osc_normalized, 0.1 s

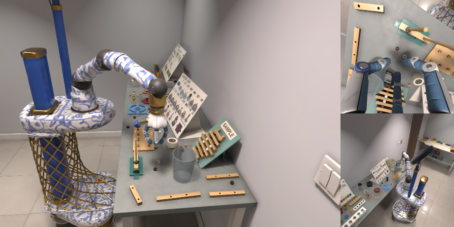R 453 -468 153, -1 0 -100, 6 100 0, 34, tips 0 -25 146, 21 12 146, -21 13 146. Base. Camera 384 -1266 701, 14 88 -45, 99 -13 5

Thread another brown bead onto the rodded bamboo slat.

[0.015, 0.008, -0.150, 0.005, -0.004, 0.041, 0.52, 0.000, 0.000, 0.000, 0.000, 0.000, 0.000, 0.000, 0.000, 0.000, 0.000, 0.000, 0.000]
